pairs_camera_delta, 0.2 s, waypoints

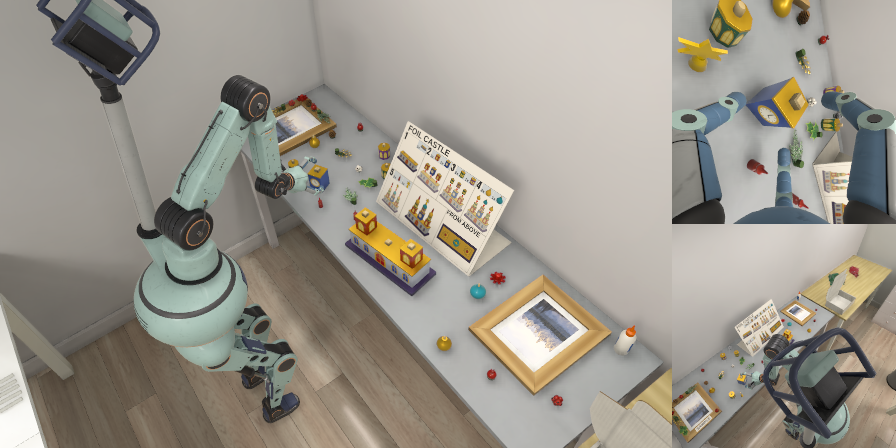R -89 -168 1997, 47 -18 87, 85 -19 -50, 94, tips 0 -55 146, 48 27 146, -48 28 146. Base. Camera 1474, -10 -65 -75

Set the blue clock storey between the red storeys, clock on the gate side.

position x=+1 y=-1 z=+1 grip=-6 thumb thumb_x=+0 thumb_y=+6 thumb_z=+0 index index_x=-5 index_y=-2 index_z=+0 middle middle_x=+5 middle_y=-3 middle_z=+0
